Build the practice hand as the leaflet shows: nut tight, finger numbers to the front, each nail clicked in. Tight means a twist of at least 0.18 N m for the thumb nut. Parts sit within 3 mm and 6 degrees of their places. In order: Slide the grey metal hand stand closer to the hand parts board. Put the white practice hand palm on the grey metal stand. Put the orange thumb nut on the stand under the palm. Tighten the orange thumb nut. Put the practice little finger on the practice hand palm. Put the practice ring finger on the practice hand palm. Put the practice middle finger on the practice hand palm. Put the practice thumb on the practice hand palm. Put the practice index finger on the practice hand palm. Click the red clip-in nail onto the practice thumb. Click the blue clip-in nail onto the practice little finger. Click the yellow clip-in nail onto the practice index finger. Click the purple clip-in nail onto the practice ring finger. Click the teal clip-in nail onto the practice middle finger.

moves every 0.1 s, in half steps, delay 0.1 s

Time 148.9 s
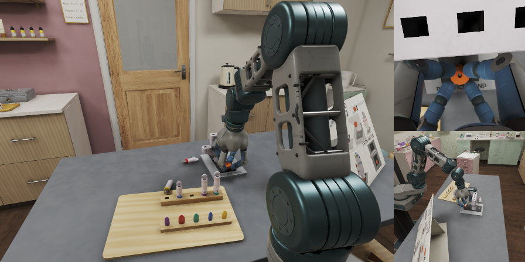C524 R528604410494598519583515446025t500480653i521500654m500524656r476500657e539500339

R500440500500490498500t500496502i503500502m500503500r497500500
R500422500t500495503i504500503m500503501r497500501
R500412500t500494503i505500503
R500416502m500502501
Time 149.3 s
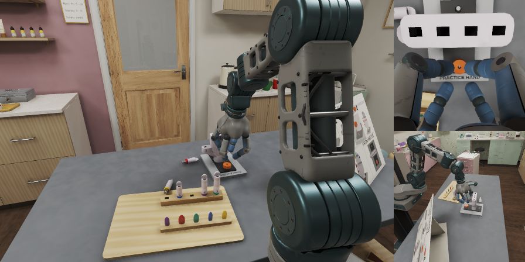C524 R528591410494598519586514451032t500476656i524500656m500527657r473500657e541497334

R500426500i503500501r499500500
R500442500t500499500
R500456500t500499500
R500474500
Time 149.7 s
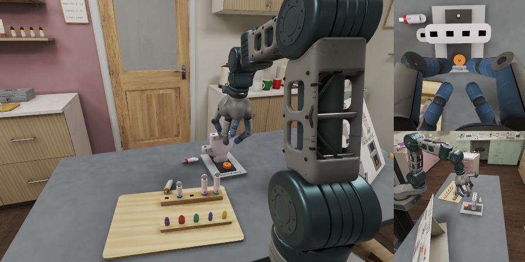C524 R528577410494598519586514451036t500473657i527500657m500528657r472500657e542495329

hold
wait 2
Rt500498501i503500501m500502501r497500501
Rt500485505i519500505m500515505r481500505
Rt500462506i551500504m500538506r449500504
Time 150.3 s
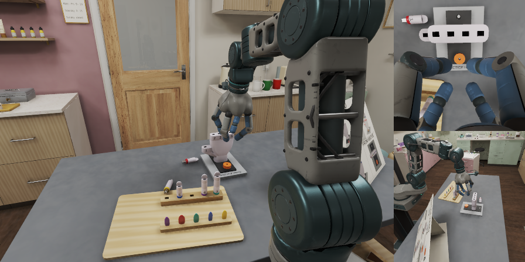C524 R528575410494598519586514451037t500472657i528500658m500528658r472500658e542495328

Rt500447501i578500489m500553501r423500489
Rt500452495i568500482m500550495r433500482
Rr458500482
Rt500489496i518500489r480500488
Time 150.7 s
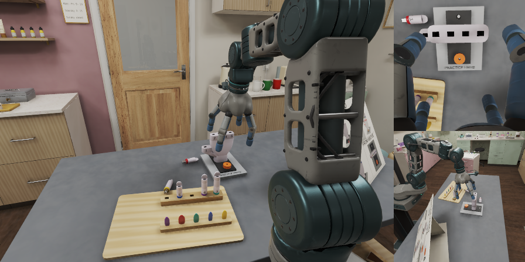C524 R528575410494598519586514451142t500418661i599500655m500578662r401500655e542495328

Ri512500490r489500492
Ri510500492r491500492
R498500498500496500500t500509500m500491500
R493500493500492498500t500512500m500489500
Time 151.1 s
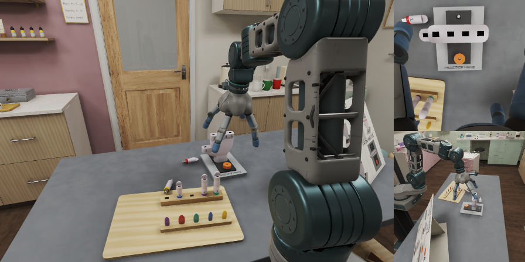C524 R528575410494598519586514451161t500407657i621500641m500593658r379500641e542495328

R485500489499486496500t500511500m500489500
R480500482499480496500t500511499m500490499
R477500478499476496500t500511500m500490500
R475500476499474496500t500511500m500490500
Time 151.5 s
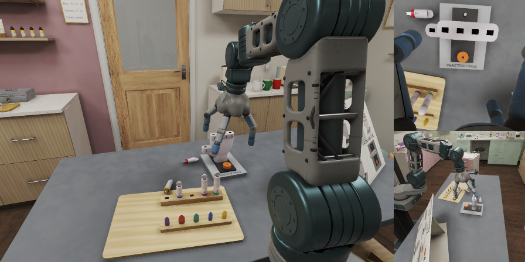C524 R525575408495598518591512460139t500422658i624500638m500579658r376500638e541495327

R473500475497472496500t500512500m500489500
R470500473497470496500t500512500m500489500
R470500471497470496500t500512500m500490500
R470502471497470496500t500512500m500489500
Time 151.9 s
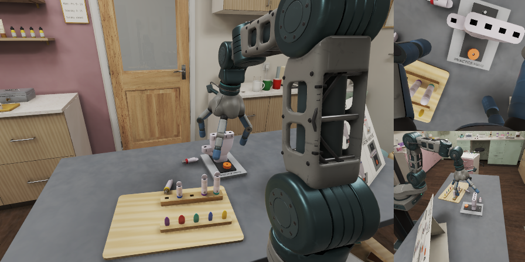C524 R519575402494599515597509479110t500437658i624500638m500567658r376500638e540494324

R470502471497468495500t500512500m500489500
R472502473497468495500t500512500m500489500
R472502473499470496500t500512500m500488500
R470502473499470496500t500512500m500487500
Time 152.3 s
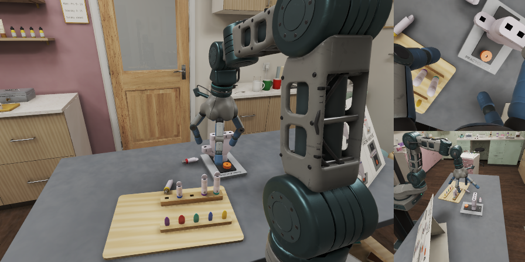C524 R513575396494599512600505502082t500453658i624500638m500554658r376500638e538494321

R470504473497470496500t500513500m500487500
R473504475497468496500t500513500m500487500
R474504475497468496500t500512500m500486500
R473504475497470496500t500506500m500486500
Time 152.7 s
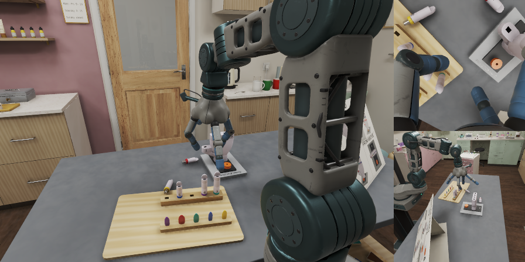C524 R507576391495599510597503524051t500469658i624500638m500538658r376500638e537493319

R473506475497470496500t500503499m500495498
R473506475497468496500t500513495i498500502m500483493r501500502
R474506475499468496500t500503499i499500500m500494498r500500501
R474506475499470496500t500509496i498500502m500482493r503500503
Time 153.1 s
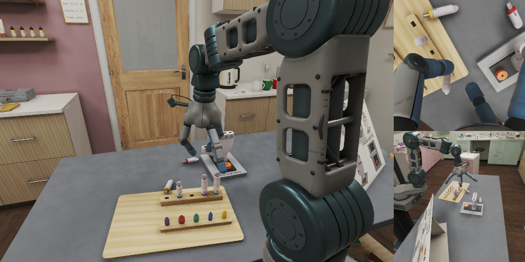C524 R501577385495600507589501546027t500479656i624500638m500525656r376500638e535493318

R473506477497470496500t500494502i501500499m500505503r500500499
R475508476497468496500t500501500i499500501m500498500r501500501
R475510478498468498500t500494503i501500499m500508504r498500498
R477510478498470498500r499500499
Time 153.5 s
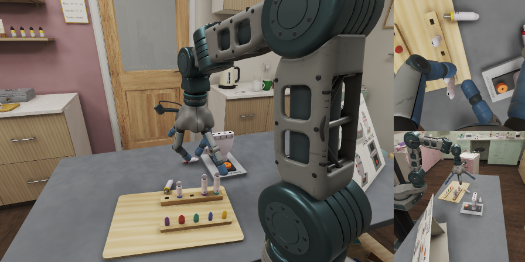C524 R496578380497600505576499565019t500481656i623500639m500518655r377500639e533493317

R478510480497470496500
R478512480499468496500
R480514482500468498500m500501501
R482516481498470498500
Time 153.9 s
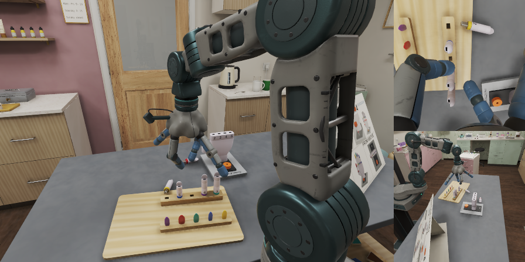C524 R491581376498600503559499580026t500478657i624500638m500522657r376500638e532494317

R484518483497470496500
R485520487497470496500
R488520490498474498500
R491518494498478500500
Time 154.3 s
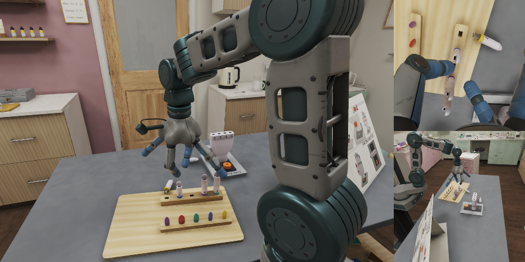C524 R487585372500600501540499592027t500477657i624500638m500523658r376500638e529494318

R495516495498480500500
R497516496500484500500
R498512498500490500500
R500506498
